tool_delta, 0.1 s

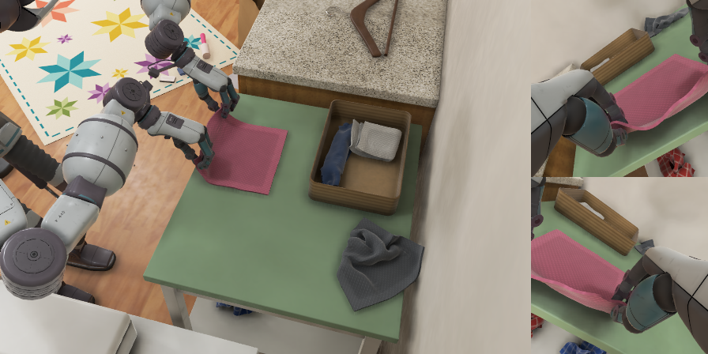R -183 1012 930, 19 98 -5, 95 -20 -24, 0, tips 23 50 152, 30 71 154, 6 69 153. L -135 1014 1123, 18 98 -6, -94 19 29, 0, tips 22 -51 151, 30 -70 154, 6 -69 153. Camera 1079, 0 76 65, 100 1 0

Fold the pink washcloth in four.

R501519490504500500500t501514495i499489496m501498499 L499481489496500500500t502489496i499511496m500503499
